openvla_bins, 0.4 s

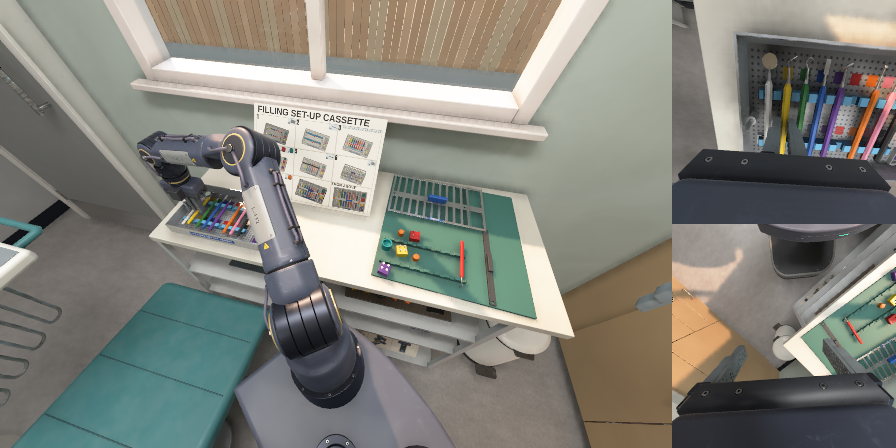R 450 140 286, 0 62 78, -62 -61 49, 110. L -452 -53 787, 0 62 78, 97 19 -15, 9. Base. Head 52 52. Camera 621, 0 -62 -78

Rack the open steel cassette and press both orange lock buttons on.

128 128 128 128 128 128 255 128 132 133 128 128 128 55 128 128 128 128 128
